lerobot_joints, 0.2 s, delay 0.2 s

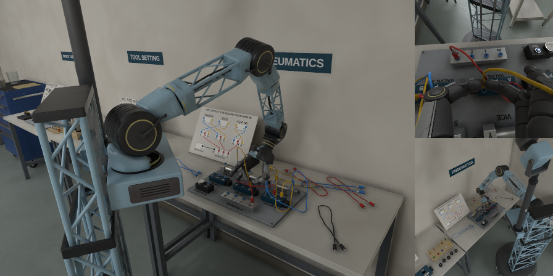R joints -18 68 16 84 -12 72 -76, 543 278 77, -60 -28 -75, -42 91 -1, 5, tips 0 -16 159, 30 93 176, 0 12 161, -30 94 176. Torso joints 662. Camera 58 -880 795, 23 90 -37, 96 -27 -6
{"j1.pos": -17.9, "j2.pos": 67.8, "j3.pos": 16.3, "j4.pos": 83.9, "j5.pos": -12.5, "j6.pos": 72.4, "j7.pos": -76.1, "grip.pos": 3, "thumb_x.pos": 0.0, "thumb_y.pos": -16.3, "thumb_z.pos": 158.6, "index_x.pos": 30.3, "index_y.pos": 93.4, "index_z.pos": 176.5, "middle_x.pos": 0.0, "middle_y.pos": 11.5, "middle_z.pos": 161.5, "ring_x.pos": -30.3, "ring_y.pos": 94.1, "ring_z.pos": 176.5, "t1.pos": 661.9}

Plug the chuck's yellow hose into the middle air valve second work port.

{"j1.pos": -18.2, "j2.pos": 68.6, "j3.pos": 16.4, "j4.pos": 82.3, "j5.pos": -12.4, "j6.pos": 73.2, "j7.pos": -76.1, "grip.pos": 0, "thumb_x.pos": 0.0, "thumb_y.pos": -8.2, "thumb_z.pos": 153.6, "index_x.pos": 30.3, "index_y.pos": 93.3, "index_z.pos": 176.4, "middle_x.pos": 0.0, "middle_y.pos": -2.5, "middle_z.pos": 153.5, "ring_x.pos": -30.3, "ring_y.pos": 94.1, "ring_z.pos": 176.4, "t1.pos": 661.9}
